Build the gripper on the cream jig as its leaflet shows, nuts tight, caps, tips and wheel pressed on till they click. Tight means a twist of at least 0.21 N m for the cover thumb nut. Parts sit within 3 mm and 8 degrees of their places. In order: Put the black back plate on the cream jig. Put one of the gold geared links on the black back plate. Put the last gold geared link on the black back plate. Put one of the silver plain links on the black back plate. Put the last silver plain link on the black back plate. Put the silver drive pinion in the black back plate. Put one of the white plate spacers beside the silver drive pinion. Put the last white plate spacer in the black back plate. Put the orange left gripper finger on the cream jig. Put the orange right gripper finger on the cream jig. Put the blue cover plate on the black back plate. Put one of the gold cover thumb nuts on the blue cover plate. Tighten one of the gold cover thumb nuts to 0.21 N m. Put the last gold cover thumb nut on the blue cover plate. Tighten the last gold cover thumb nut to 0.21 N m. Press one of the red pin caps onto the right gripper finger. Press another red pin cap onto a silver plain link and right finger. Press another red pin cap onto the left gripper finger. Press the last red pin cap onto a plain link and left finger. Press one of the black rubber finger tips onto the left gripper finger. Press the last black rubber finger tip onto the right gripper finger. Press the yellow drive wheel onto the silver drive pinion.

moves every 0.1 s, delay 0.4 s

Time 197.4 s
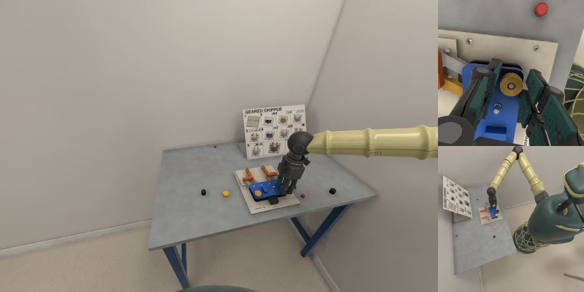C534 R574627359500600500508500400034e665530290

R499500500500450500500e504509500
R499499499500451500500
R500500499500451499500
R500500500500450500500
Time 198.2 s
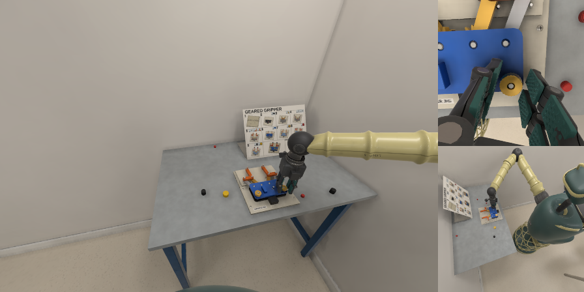C534 R574627359500600500600500499034e667536290

R499499500500451500500
R499500500500450500500
R500500500500450500500
R500500499500450500500e503508499
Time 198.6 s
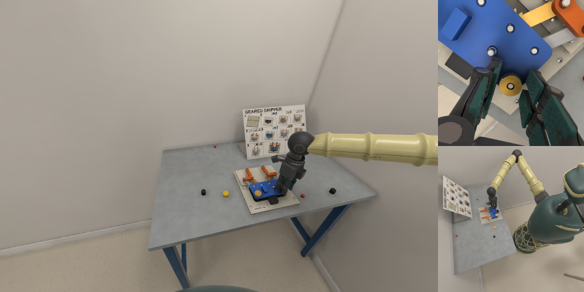C534 R574627359500600500573500568034e668539290

R499499499500450500500
R499500500501451500500
R500500500501451500500
R500500500500450500500
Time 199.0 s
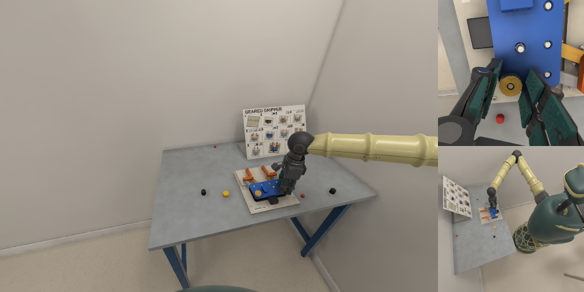C534 R574627359500600500506500600034e669540290

R500500500500450499500e501506502
R499500500500450499500
R499500500500450500500
R499499500500451500500
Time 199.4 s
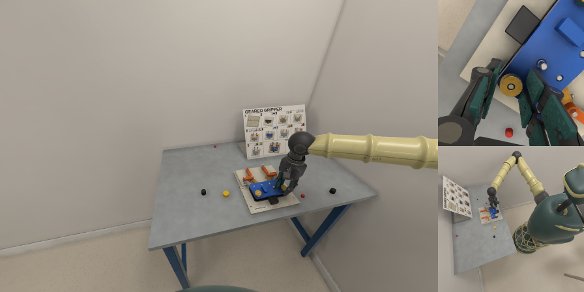C534 R574627359500600500436499577034e670543290

R500499500500451500500
R500500500500450500500e501505500
R499500500500463500500
R499500499500484500500
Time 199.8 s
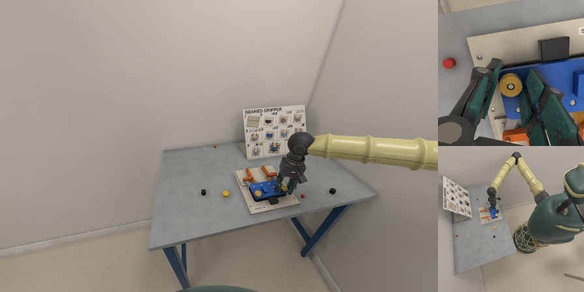C534 R574628359500600500401500512034e670545290

hold
hold
R500499500500500500466
hold
